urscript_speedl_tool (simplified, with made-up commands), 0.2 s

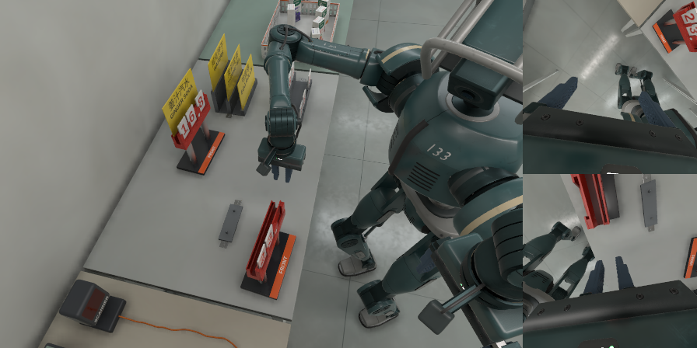R 5 771 529, -1 100 -1, -95 0 31, 22. L 225 514 121, 0 100 0, -26 0 97, 110. Base. Camera 1822, -6 82 57, 100 7 0

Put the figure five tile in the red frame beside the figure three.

right: speedl(in_tool([-0.226, 0.023, 0.046, 0.00, 0.00, 0.00]), a=5)
right: rq_move(204)
left: speedl(in_tool([0.000, 0.000, 0.000, 0.00, 0.00, 0.00]), a=5)
left: rq_move(0)
set_base([0.000, 0.000, 0.00])
